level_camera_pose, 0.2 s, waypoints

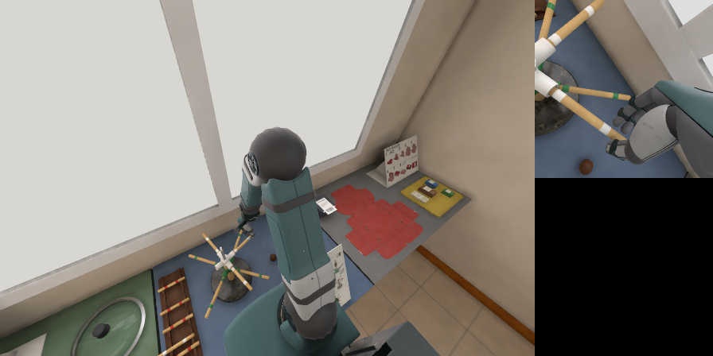R -76 729 426, 31 92 -25, -59 39 70, 20, tips 15 29 125, 24 64 126, 7 64 125. Base. Camera 966, 0 67 74, 100 0 0
R481682357531592475441539570020t500500500i500500500m500500500 B500500500

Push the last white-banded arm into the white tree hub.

R481682357530592475440539570018t500501500i500499499
